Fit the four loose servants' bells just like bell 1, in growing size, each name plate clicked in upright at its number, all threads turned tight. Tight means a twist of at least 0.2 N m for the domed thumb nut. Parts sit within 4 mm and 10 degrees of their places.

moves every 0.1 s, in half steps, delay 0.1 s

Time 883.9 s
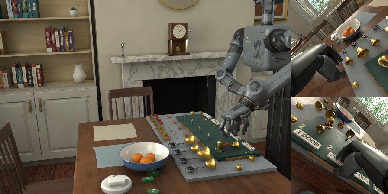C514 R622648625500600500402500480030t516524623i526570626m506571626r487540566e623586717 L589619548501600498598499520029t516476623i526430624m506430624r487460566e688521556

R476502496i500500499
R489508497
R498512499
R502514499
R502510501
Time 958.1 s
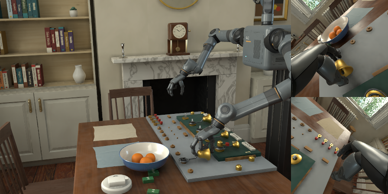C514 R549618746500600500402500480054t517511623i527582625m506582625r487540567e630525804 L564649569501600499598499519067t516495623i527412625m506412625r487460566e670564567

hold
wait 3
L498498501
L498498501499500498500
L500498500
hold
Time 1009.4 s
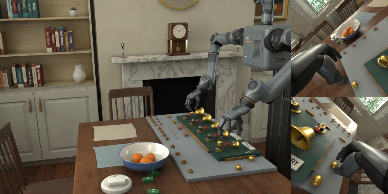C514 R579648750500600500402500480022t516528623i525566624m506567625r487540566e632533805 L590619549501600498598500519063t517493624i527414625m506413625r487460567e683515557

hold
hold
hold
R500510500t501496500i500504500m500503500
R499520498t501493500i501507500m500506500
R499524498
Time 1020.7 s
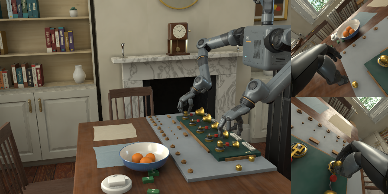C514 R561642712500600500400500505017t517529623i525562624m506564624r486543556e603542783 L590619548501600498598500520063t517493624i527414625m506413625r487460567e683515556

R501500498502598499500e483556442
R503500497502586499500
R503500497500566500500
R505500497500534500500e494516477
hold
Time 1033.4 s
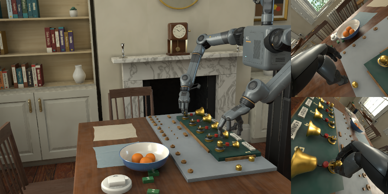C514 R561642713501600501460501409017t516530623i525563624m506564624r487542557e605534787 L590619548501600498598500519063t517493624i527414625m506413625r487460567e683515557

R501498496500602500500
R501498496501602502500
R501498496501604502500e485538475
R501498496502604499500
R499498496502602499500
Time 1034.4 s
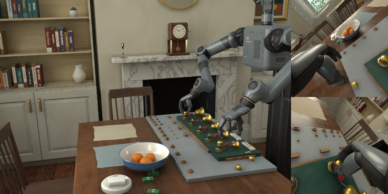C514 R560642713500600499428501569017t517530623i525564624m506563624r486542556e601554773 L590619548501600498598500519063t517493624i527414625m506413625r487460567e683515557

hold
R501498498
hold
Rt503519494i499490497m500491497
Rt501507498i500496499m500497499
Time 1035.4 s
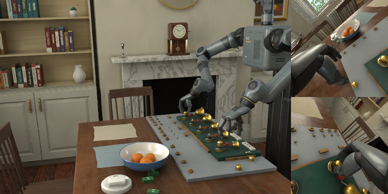C514 R560642712500600500423500563022t517527623i525567625m506567625r486542556e601554773 L590619548501600498598500519063t517493624i527414625m506413625r487460567e683515557

R504498501500398500500t500495500i500505500m500505499r500499505e519442557
R505500503498396501500t500497500i500503500m500503500r500499505
R501498502498396501500r500499506e522444546
R501500504500396500500r500499505
R501500504499396498500r500499504
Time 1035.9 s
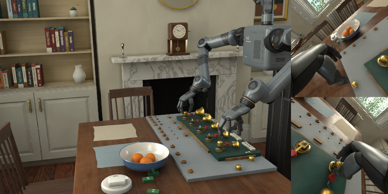C514 R561641712500600501404500472031t516523623i526570625m506571625r487541563e605539786 L590619548501600498598500519063t517493624i527414625m506413625r487460567e683515557

R501500504498396499500r500500503
R499500504498396499500
R499500504499396498500
R497500503499396498500e472500470
R495500503499396498500
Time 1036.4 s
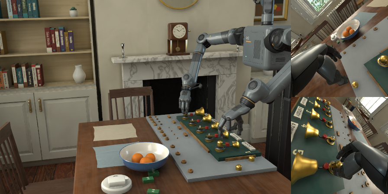C514 R562641713500600501472501404031t516523623i526570625m506571625r487540567e605532787 L590619549501600498598500519063t517493624i527414625m506413625r487460567e683515557

R495500503499396498500
R494498502500396500500
R496500499500396500500
R496498499501396498500
R495498497502396499500e460508409
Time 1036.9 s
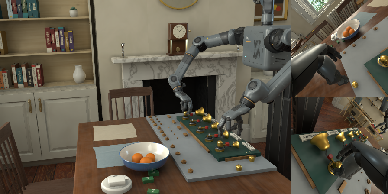C514 R561641714499600500565501424031t516523623i526570625m506571625r487540567e594536772 L590619548501600498598500519063t517493624i527414625m506413625r487460567e683515557

R495500497502396499500
R495502495502396499500
R497504495500398500500
R497504495500408500500
R497506497502426499500
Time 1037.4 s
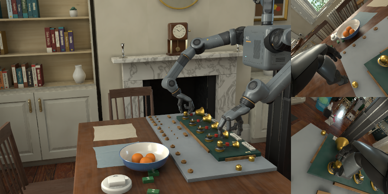C514 R561642714500600500599500511031t516523623i526570625m506571625r487540567e586538750 L590619548501600498598500520063t517493624i527414625m506413625r487460567e683515556

R499504496502458499500
R499500496501486502500
hold
R500500500500500500500
hold
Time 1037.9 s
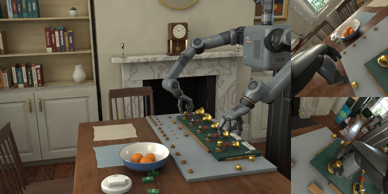C514 R560642713499600501593500538031t516523623i526570625m506571625r487540567e585537743 L590619548501600498598500519063t517493624i527414625m506413625r487460567e683515557

Rt500502500i500497500m500497500
Rt500505500i500495500m500495500
R500500500500502500500i500495500m500495500
Rt500504500i500495500m500494500
R501500502500502500500t500503500i499495500m500494500
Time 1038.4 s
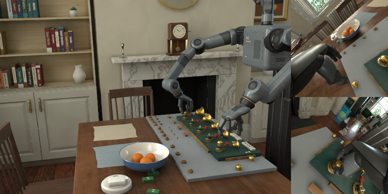C514 R560642713500600501593500537023t517527623i525566625m506566625r487540567e585538743 L590619548501600498598500519063t517493624i527414625m506413625r487460567e683515557

R500500500500504500500i500498499m500498499
R500500500500512500500t502513497i500494498m500494497r500500498
R498502501500532500500t503522492i499490496m500490495r500500497
R500500500500554500500t503525491i499488496m500489495
R502500501498578501500t503524491i499486496m500487495r500500497e509502549
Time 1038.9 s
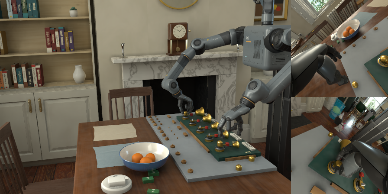C514 R560642713500600501598500520018t517530623i525564624m506564624r487540565e586539745 L590619548501600498598500519063t517493624i527414625m506413625r487460567e683515557

R502500501498594501500t502517495i499490497m500491496r500500497
R504500501500602500500t502516496m500491497
R502500501500604500500t503519494i499489497m500490496r500500497
R502500501500602500500t504522493i499489497m500489496
R502500499501602502500t504525491i499488496m500488495r500500497
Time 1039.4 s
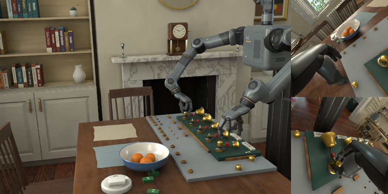C514 R561642714500600501576501435018t516529623i525563624m506564624r487540560e590539763 L590619548501600498598500519063t517493624i527414625m506413625r487460567e683515556

R504500499499604502500r500501497
R504500499499602502500i499487496
R502500499498602501500i499488496
R502500499498602501500r500501499
R501500498501604502500
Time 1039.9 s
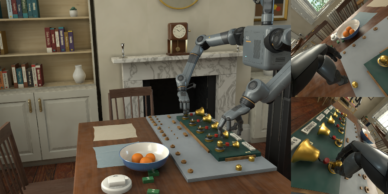C514 R561642713501600501488501401017t515530623i525563624m506564624r487541557e602535783 L590619548501600498598500519063t517493624i527414625m506413625r487460567e683515556

R501500498501604502500
R501500498501602502500e516510514
R501500498500602500500
R501500496500602500500e497536488
R501500496502602501500
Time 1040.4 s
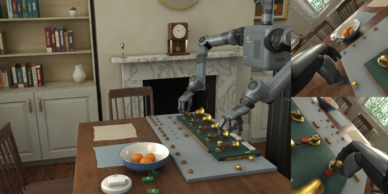C514 R561642712501600499411501455017t515529623i525563624m506564624r486542556e607536789 L590619548501600498598500519063t517493624i527414625m506413625r487460567e683515557

R501500496502602501500t506524491r500501500e480548462
R499500498502602499500
R499500498502602499500e478554446
R499500496502600501500
R499500496502590501500e485550444
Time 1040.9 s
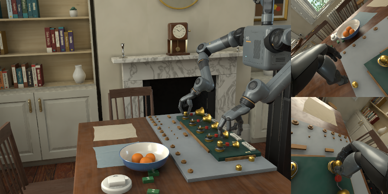C514 R560643712500600499412501548017t517529623i525564624m506563624r486543556e603549779 L590619548501600498598500519063t517493624i527414625m506413625r487460567e683515557

R499500498502574499500
R501500498502542499500
R501500498500514500500
hold
hold
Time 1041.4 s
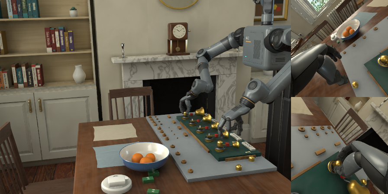C514 R560643713500600500442500582017t517530623i525564625m506563624r486543556e601558770 L590619548501600498598500519063t517493624i527414625m506413625r487460567e683515557

R499498498500496500500t501512497i499493498m500494498
R499498498500492500500t499500500i500499500m500499500
R501496498500474500500t500499500i500501500m500501500
R501494498500454500500t500499500i500501500m500501500e500472525
R501494498500428500500t500498500i500502500m500502500
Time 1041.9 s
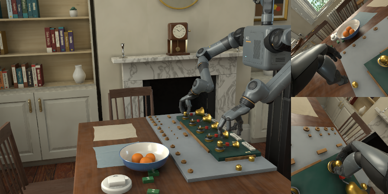C514 R561642712500600500431500573021t517528623i525566625m506565625r486543556e601556771 L590619548501600498598500519063t517493624i527414625m506413625r487460567e683515557

R502496499500406500500t500497499i500502499m500502499e512446553
R502498501500396500500t500495500i500504500m500504499r500498504
R502498501498396499500t500497500m500504499r500497506e522442552
R502500501498396499500r500497507
R501500504498396501500m500501500r500499506
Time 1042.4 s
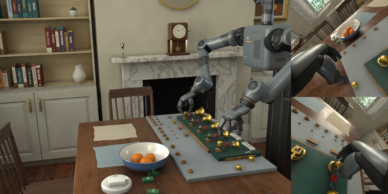C514 R561641712500600500400500491030t517524623i526570625m506570624r487541561e604543784 L590619548501600498598500519063t517493624i527414625m506413625r487460567e683515557

R501500504500396500500r500500504e509458520
R502500506499394498500
R497500505498396499500r500500501
R497500505498396499500r500500501
R497500503499396498500
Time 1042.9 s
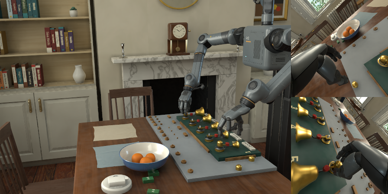C514 R562642713500600501453500412031t517523623i526570625m506571624r487540566e606533788 L590619548501600498598500519063t517493624i527414625m506413625r487460567e683515557

R497500503500396500500
R497500503500396500500
R496498501501396498500
R496498499501396498500
R494498500500396500500
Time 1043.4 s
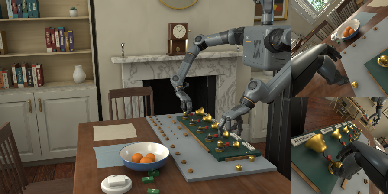C514 R562642714500600501549501413031t517523623i526570625m506571624r487540567e596534776 L590619548501600498598500519063t517493624i527414625m506413625r487460567e683515557

R493498498500396500500
R495500497502396499500
R497502497502396499500
R497504495502398499500
R497504495502408499500
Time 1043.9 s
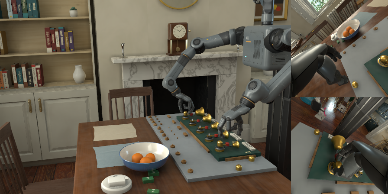C514 R561642714500600500600500493031t517523623i526570625m506571624r487540567e587538754 L590619548501600498598500519063t517493624i527414625m506413625r487460567e683515557

R497504497502426499500
R497504497500458500500
R499502498500486500500
R500500500
hold
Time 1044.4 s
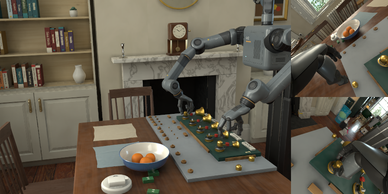C514 R560643714500600501593500538031t517523623i526570625m506571624r487540567e585538743 L590619548501600498598500519063t517493624i527414625m506413625r487460567e683515557

hold
hold
Rt500504501i499494500m500496501
hold
R500502500t500504500i499494500m500495500
R500502500501502502500t500505500i499494500m500494500
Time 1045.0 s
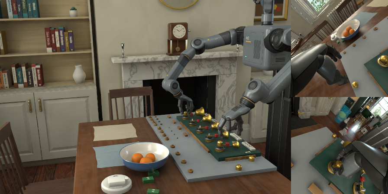C514 R560643713500600501593500537025t517526624i525566625m506568625r487540567e585538743 L590619548501600498598500519063t517493624i527414625m506413625r487460567e683515557

R500500500501506502500t500505500i500499500m500494500
R500500500500514500500t500504499i500496499m500498499
R500500500500534500500t501514496i499492497m500494497r500500498
R500500500500558500500t502519493i499489496m500492495r500500497
R502500499498584501500t502518494e510504553
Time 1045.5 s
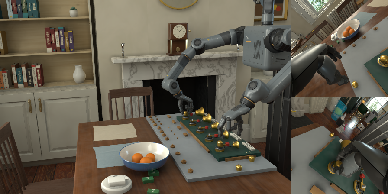C514 R560643714499600501597500524020t517528624i525564625m506565625r487540566e586539745 L590619548501600498598500519063t517493624i527414625m506413625r487460567e683515557

R502500499498602501500t502518495i499488497m500490497r500500497
R502498499498610501500t502518495r500500497
R502498499498612501500
R502500499500612500500t503520494m500490496r500500497
R502500499500612500500t503523492i499487495m500489495
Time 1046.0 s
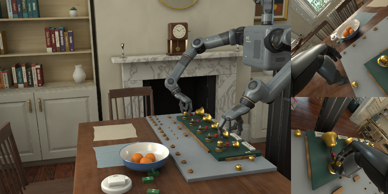C514 R561643714500600501577501436018t516529624i525563625m506564625r487540561e591539765 L590619549501600498598500519063t517493624i527414625m506413625r487460567e683515557

R502500499501610502500t504525491i499486495m500488495r500501497e545478579
R502500499499610502500t504526491m500488495
R499498498499612502500r500501498
R499498498500610500500r500501498
R500498500500596500500
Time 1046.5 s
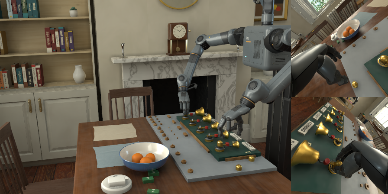C514 R561643713501600501481501402018t517529624i525562625m506564625r487541558e603534785 L590619548501600498598500520063t517493624i527414625m506413625r487460567e683515557

R500498500501578502500
R502498499501546502500
hold
hold
hold
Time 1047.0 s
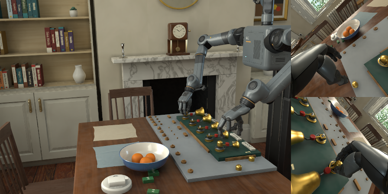C514 R561643712501600500430501429018t516529624i525562625m506564625r487542556e607535789 L590619548501600498598500520063t517493624i527414625m506413625r487460567e683515557

R501500502501502502500t505530488i499484494m500485493r500501500
R500500500501506502500t506537483i498480492m500482491
R500500500500512500500t506538482m500481491
R500500500500520500500
R501500502502532499500
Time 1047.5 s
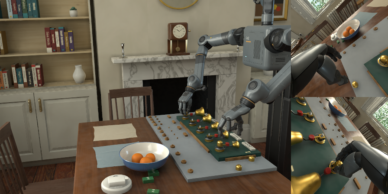C514 R561643712500600500426500433017t516530623i525562625m506564625r486543556e607536789 L590619548501600498598500519063t517493624i527414625m506413625r487460567e683515557

R499500502502544499500
R499500502500550500500t506531487i499482494m500484493
R499500504500552500500t505527490i499485495m500486494
R499500504500552500500t506531487i499483493m500484492e493518487
R499500504502552499500t505529488i499483493m500485493
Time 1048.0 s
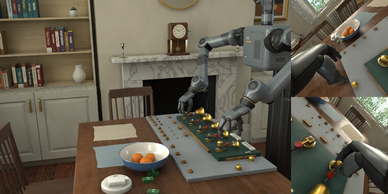C514 R561643712501600500406500467017t516530623i525563625m506564625r486543556e607540788 L590619548501600498598500519063t517493624i527414625m506413625r487460567e683515557

R501498504502552501500t506532486i498481493m500483492
R501498504502552501500t507536483i498480492m500482491
R501498504500552500500t507537483i498479492m500481491e488522476
R501498504500552500500t508537482
R501498504502546499500
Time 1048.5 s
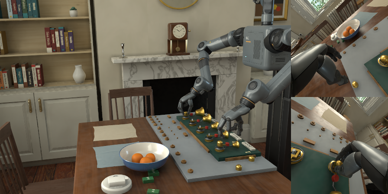C514 R561643712500600499401500515017t515530623i525563625m506564625r486543556e604546783 L590619548501600498598500520063t517493624i527414625m506413625r487460567e683515557

R503498503502538499500
R503498503502522499500
R503498503500508500500
hold
hold
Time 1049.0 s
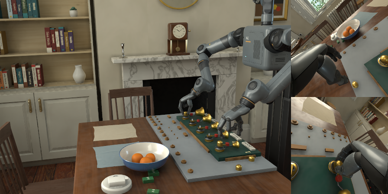C514 R560643712500600500409500541016t514530623i525562625m506564625r486543556e603551778 L590619548501600498598500520063t517493624i527414625m506413625r487460567e683515557

Rt505520494i499489497m500490496
Rt499500500i500499500m500499500
R503498505t500499500i500501500m500501500
Rt500499500i500501500m500501500
Rt501499499i500501499m500502499
Rt500498499i500501499m500503499
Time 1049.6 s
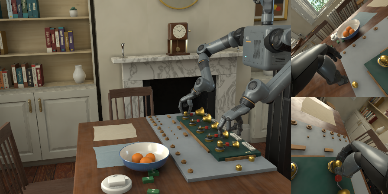C514 R561643713500600500409500542022t514528623i525566626m506566625r486543556e603551779 L590619548501600498598500519063t517493624i527414625m506413625r487460567e683515557

Rt501492500i501507499m500508500r500499504
Rt502493500i501508499m500506500r500499505 L502500499
R501500498m500503500r500499505
Rt502499500i500502500r500499505 L502498499500498500500
R499494498r500499505
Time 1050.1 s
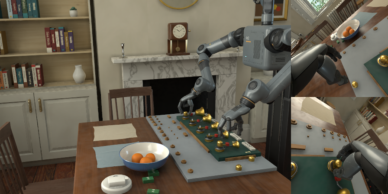C514 R561643713500600500409500542036t516520623i526574624m506573624r487542561e603551779 L590619548501600498598500520063t517493624i527414625m506413625r487460567e683515557

R498482501r500499504 L500500500
R503472505500498500500i500499500
R513468511500494500500e506472521
R530474529500490500500r500500501e517468535 L499500502
R553488552500486500500e536466552
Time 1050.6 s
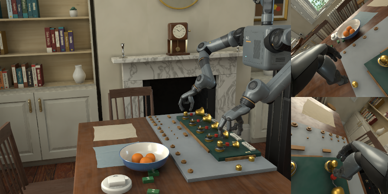C514 R563637714500600500408500539035t517521623i526573624m506573624r487540566e604547781 L590619548501600498598500520063t517493624i527414625m506413625r487460567e683515557

R569502565500484500500
R572510570500482500500
R574516570499482498500
R573518568499482498500
R569524565500482500500e553470536
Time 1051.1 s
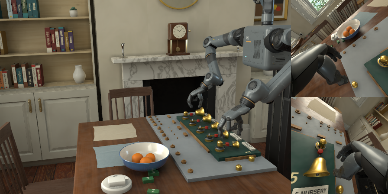C514 R582638732500600500403500524035t517521623i526573624m506573624r487540567e618538797 L590619549501600498598500520063t517493624i527414625m506413625r487460567e683515556

R566532561500484500500e547476529
R552538548500484500500e534488520
R531538531500482500500e516502506 L500498500
R514528515499486498500
R505514505
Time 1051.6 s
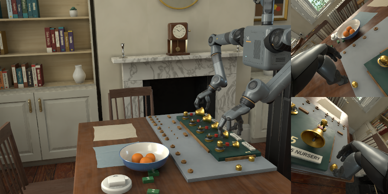C514 R595647745500600500400500507035t517521623i526573624m506573624r487540567e628534803 L590619549501600498598500520063t517493624i527414625m506413625r487460567e683515557

hold
hold
hold
hold
hold
R496500501
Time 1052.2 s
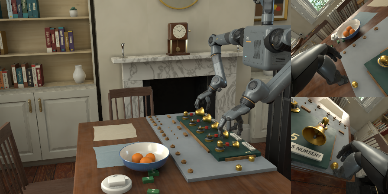C514 R596648746501600500400501506035t517521623i526573624m506573624r487540567e629534803 L590619548501600498598500520063t517493624i527414625m506413625r487460567e683515557

hold
R498498501
L500500500
hold
R500502500
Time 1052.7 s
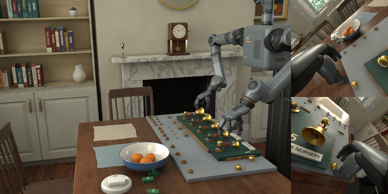C514 R595648746501600500400501506035t517521623i526573624m506573624r487540567e629534803 L590619548501600498598500520063t517493624i527414625m506413625r487460567e683515557

R502510499501500502500
R501520498
R502524499
R500522500
R500516500
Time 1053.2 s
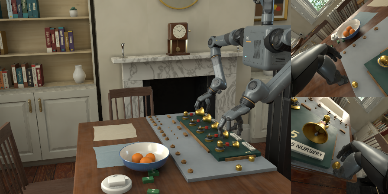C514 R595652745500600500400500506035t517521623i526573624m506573624r487540567e628537803 L590619548501600498598500520063t517493624i527414625m506413625r487460567e683515557

R500512500
hold
hold
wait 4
R502500501
hold
